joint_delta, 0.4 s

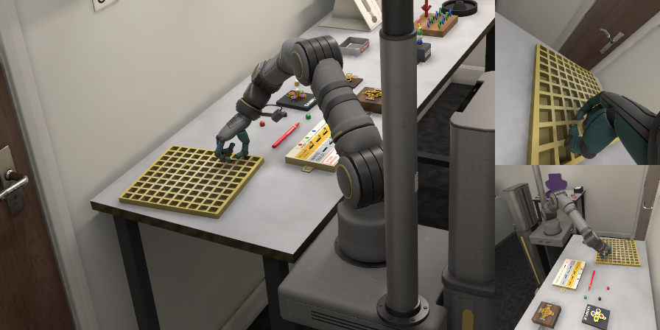R joints 41 48 2 75 43 64 -111, 508 -217 871, 3 3 -100, 64 77 4, 6, tips 15 26 91, 15 53 92, 5 36 62. Torso joints 527. Base. Camera -466 1201 1844, 48 -72 -50, -86 -49 -11

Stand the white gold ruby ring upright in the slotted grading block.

R502506502506502491492500t500500500i500500500m500500500 B500500500
